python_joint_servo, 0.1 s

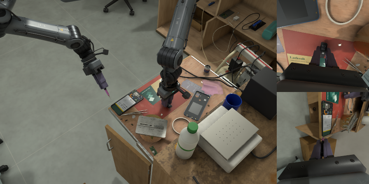R joints 93 19 -129 122 -34 -57 -130, 432 -20 831, 63 28 -72, 58 46 68, 11. L joints 91 28 -124 73 -58 10 -18, 566 249 776, 0 0 -100, 41 -91 0, 20. Torso joints 374. Camera 1137 -33 1696, -58 15 -80, 26 97 -1
right.servo_j([1.626, 0.324, -2.249, 2.131, -0.602, -0.996, -2.277])
right.gripper.move(0.011)
left.servo_j([1.590, 0.480, -2.169, 1.274, -1.004, 0.178, -0.312])
left.gripper.move(0.020)
torso.move(0.374)

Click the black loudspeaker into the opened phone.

right.servo_j([1.627, 0.325, -2.253, 2.132, -0.597, -0.997, -2.281])
right.gripper.move(0.000)
left.servo_j([1.624, 0.456, -2.176, 1.315, -1.014, 0.186, -0.257])
left.gripper.move(0.018)
